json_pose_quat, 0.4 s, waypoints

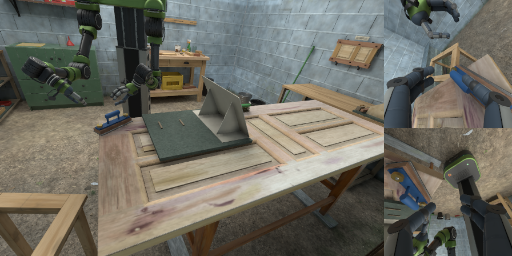R 582 -90 945, -50 29 -82, -50 -86 0, 46, tips 0 -32 145, 12 31 147, -12 31 147. L 535 83 952, 69 -59 -41, -57 -10 -82, 52, tips 0 35 145, 12 -34 147, -12 -34 147. Base. Camera 1484 500 1373, -86 4 -51, -2 99 10
{"right": {"position": [0.582, -0.090, 0.945], "rotation": [0.079, -0.920, 0.249, 0.291], "gripper": 0.046, "thumb": [0.000, -0.032, 0.145], "index": [0.012, 0.031, 0.147], "middle": [-0.012, 0.031, 0.147]}, "left": {"position": [0.535, 0.083, 0.952], "rotation": [0.108, -0.517, 0.661, -0.532], "gripper": 0.052, "thumb": [0.000, 0.035, 0.145], "index": [0.012, -0.034, 0.147], "middle": [-0.012, -0.034, 0.147]}, "base": [0.000, 0.000, 0.000]}

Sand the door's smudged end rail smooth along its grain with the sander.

{"right": {"rotation": [0.076, -0.920, 0.252, 0.290], "thumb": [0.000, -0.030, 0.145], "index": [0.012, 0.032, 0.147], "middle": [-0.012, 0.030, 0.146]}, "left": {"position": [0.542, 0.083, 0.942], "rotation": [0.003, -0.734, 0.464, -0.496], "gripper": 0.053, "thumb": [0.000, 0.036, 0.145]}, "base": [0.000, 0.000, 0.001]}
